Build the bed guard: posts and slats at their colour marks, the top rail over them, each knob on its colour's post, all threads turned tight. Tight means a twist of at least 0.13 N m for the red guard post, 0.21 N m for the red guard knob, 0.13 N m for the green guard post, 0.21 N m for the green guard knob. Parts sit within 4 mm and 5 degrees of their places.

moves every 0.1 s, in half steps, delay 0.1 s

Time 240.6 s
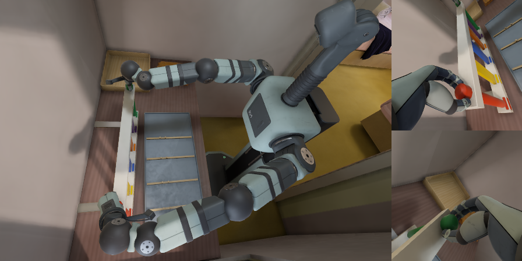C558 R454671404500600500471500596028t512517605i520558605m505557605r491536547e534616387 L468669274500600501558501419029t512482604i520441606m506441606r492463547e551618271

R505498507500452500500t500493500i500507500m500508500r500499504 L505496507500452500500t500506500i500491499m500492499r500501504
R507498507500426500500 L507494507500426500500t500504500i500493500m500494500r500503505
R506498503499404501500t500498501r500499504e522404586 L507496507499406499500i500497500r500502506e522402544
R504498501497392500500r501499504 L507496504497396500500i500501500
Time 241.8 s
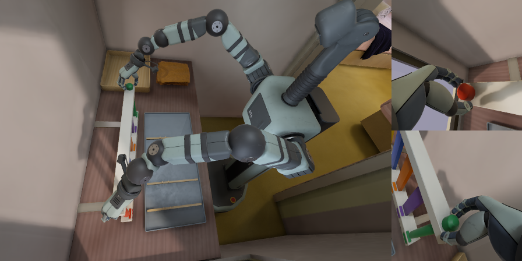C558 R454669403499600498422498438041t512512605i520566605m505566605r492534555e539594428 L468669274500600501557499582041t512487604i520434605m506433605r492466556e549595302

R504502501503420500500e459618511 L500502506501424501500
R506500503500448500500 L505500507501452501500
R510496501 L509500505500480500500
R511496500500496500500 L511498500
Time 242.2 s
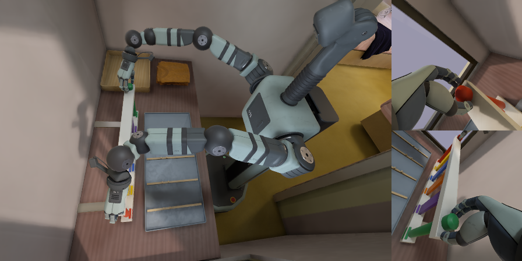C558 R453670404500600499468498405041t512512605i520566605m505566605r492534555e532615432 L467670275499600501504499600041t512487604i520434605m506433605r492466556e541618313

hold
L507502498501500499500
hold
hold
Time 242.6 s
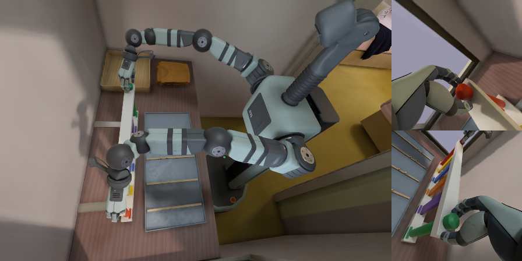C558 R454670405499600498469498405041t512512605i520566605m505566605r492534555e532616432 L468670275500600501502499600041t512487604i520434605m506433605r492466556e541620313

hold
hold
hold
R508498494 L508496500
